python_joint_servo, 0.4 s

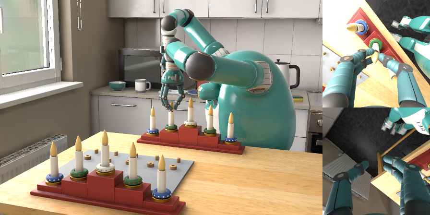R joints 151 77 -109 127 -48 81 133, 299 -173 249, -1 -1 -100, -42 91 0, 34, tips 0 -26 146, 12 24 146, -12 25 147. L joints 96 60 -59 127 -74 97 -74, 334 123 157, 1 0 -100, -95 -30 -1, 7, tips 0 13 145, 12 -12 146, -12 -12 146. Torso joints 475. Base. Camera 611 1651 467, -15 -97 -20, -99 15 1
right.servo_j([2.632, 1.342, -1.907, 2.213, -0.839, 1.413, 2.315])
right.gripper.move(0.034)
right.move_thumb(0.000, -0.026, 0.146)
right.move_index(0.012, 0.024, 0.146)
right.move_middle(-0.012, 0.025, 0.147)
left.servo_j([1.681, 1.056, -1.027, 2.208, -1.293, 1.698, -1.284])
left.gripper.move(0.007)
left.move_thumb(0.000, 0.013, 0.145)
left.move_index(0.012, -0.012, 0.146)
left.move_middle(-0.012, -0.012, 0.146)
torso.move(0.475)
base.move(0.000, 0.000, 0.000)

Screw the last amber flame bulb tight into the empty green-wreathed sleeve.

right.servo_j([2.633, 1.343, -1.907, 2.213, -0.839, 1.414, 2.315])
right.move_index(0.012, 0.025, 0.146)
right.move_middle(-0.012, 0.025, 0.146)
left.servo_j([1.617, 1.027, -0.947, 2.204, -1.312, 1.760, -2.170])
left.gripper.move(0.000)
left.move_thumb(0.000, 0.005, 0.142)
left.move_index(0.012, -0.008, 0.144)
left.move_middle(-0.012, -0.007, 0.144)
